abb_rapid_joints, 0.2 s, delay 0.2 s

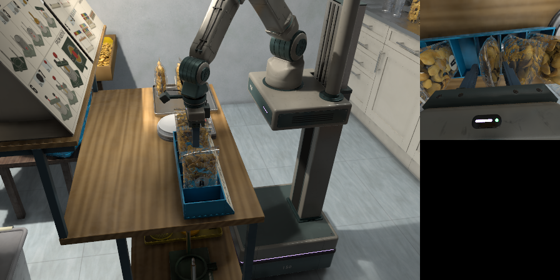R joints -34 38 8 98 -8 44 47, 470 340 126, 1 -1 -100, -2 -100 1, 50. Torso joints 594. Base. Camera 601 1286 747, -16 -82 -55, -98 18 1
MoveAbsJ [-33.9,37.7,8.1,98.3,-7.7,44.5,46.9], vmax, fine, tool0;
g_MoveTo 49.7;
Set_torso [594.1];
Set_base [0.0,0.0,0.0];

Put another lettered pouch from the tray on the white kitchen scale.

MoveAbsJ [-33.1,32.0,8.8,97.0,-6.6,51.4,45.8], vmax, fine, tool0;
